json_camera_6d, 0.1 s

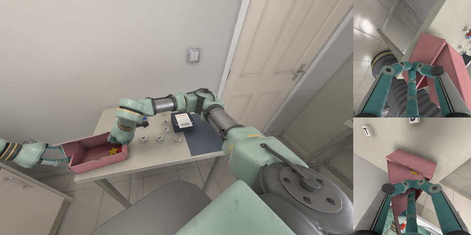R -257 102 534, -49 51 70, 1 81 -59, 3, tips 0 -7 146, 6 4 146, -13 5 148. L -497 187 533, 47 42 78, 12 -90 42, 3, tips 0 10 147, 8 -5 146, -8 -5 147. Base. Camera 1411, 0 -75 -67
{"right": {"position": [-0.257, 0.102, 0.534], "rotation": [0.870, 0.284, 0.404, 0.009, 0.809, -0.588], "gripper": 0.003, "thumb": [0.000, -0.007, 0.146], "index": [0.006, 0.004, 0.146], "middle": [-0.013, 0.005, 0.148]}, "left": {"position": [-0.497, 0.187, 0.533], "rotation": [-0.875, 0.107, 0.472, 0.117, -0.900, 0.420], "gripper": 0.003, "thumb": [0.000, 0.010, 0.147], "index": [0.008, -0.005, 0.146], "middle": [-0.008, -0.005, 0.147]}, "base": [0.000, 0.000, 0.000]}

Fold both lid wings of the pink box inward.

{"right": {"position": [-0.254, 0.102, 0.536], "rotation": [0.869, 0.285, 0.405, 0.010, 0.808, -0.589], "gripper": 0.000, "thumb": [0.000, -0.004, 0.144], "index": [0.003, 0.002, 0.145], "middle": [-0.003, 0.002, 0.144]}, "left": {"position": [-0.481, 0.189, 0.544], "rotation": [-0.873, 0.099, 0.477, 0.122, -0.903, 0.412], "gripper": 0.004, "thumb": [0.000, 0.010, 0.147], "index": [0.008, -0.005, 0.146], "middle": [-0.008, -0.005, 0.147]}, "base": [0.000, 0.000, 0.000]}
